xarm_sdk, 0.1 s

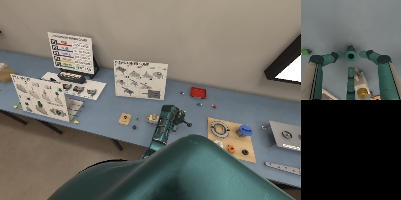R 193 -433 877, 0 0 -100, 47 88 0, 52, tips 0 -34 152, 30 17 152, -29 17 152. Base. Head -49 54. Camera 78 -55 1678, 38 -44 -81, -75 -66 0
arm.set_servo_cartesian([193.0, -433.1, 877.2, 179.8, 0.0, 152.0])
arm.set_gripper_position(296)
arm.move_thumb(0.0, -33.8, 152.4)
arm.move_index(29.9, 17.3, 152.4)
arm.move_middle(-29.4, 16.9, 152.1)
base.move(0.0, 0.0, 0.0)
head.move(-48.6, 54.5)

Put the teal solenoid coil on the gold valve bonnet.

arm.set_servo_cartesian([193.0, -433.2, 869.6, 179.8, 0.0, 152.0])
arm.set_gripper_position(300)
arm.move_thumb(0.0, -33.1, 152.0)
arm.move_index(29.9, 17.1, 152.4)
arm.move_middle(-29.7, 16.8, 152.1)
base.move(-0.1, 0.0, 0.0)
